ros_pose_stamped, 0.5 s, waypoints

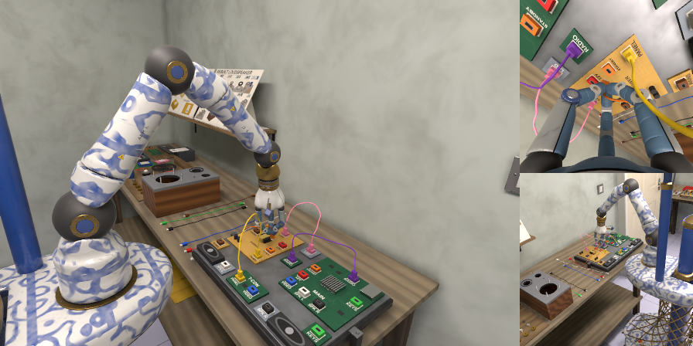R 530 -27 129, 13 3 -99, -33 94 -2, 1, tips 0 -9 147, 7 4 146, -8 5 147. Base. Camera 17 -637 588, 57 75 -33, 80 -60 2
pose: {position: {x: 0.5302, y: -0.0274, z: 0.1292}, orientation: {x: -0.169, y: 0.984, z: 0.003, w: 0.065}}
gripper: {position: 0.0015}
thumb: {thumb_x: 0.0000, thumb_y: -0.0088, thumb_z: 0.1473}
index: {index_x: 0.0066, index_y: 0.0039, index_z: 0.1461}
middle: {middle_x: -0.0082, middle_y: 0.0053, middle_z: 0.1469}
base: {forward: 0.0000, left: 0.0000, turn_left: 0.000}

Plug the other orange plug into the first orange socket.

pose: {position: {x: 0.5298, y: -0.0346, z: 0.1232}, orientation: {x: -0.170, y: 0.983, z: 0.051, w: 0.045}}
gripper: {position: 0.0000}
thumb: {thumb_x: 0.0000, thumb_y: -0.0078, thumb_z: 0.1469}
index: {index_x: 0.0048, index_y: 0.0035, index_z: 0.1454}
middle: {middle_x: -0.0044, middle_y: 0.0025, middle_z: 0.1445}
base: {forward: -0.0001, left: 0.0000, turn_left: 0.000}
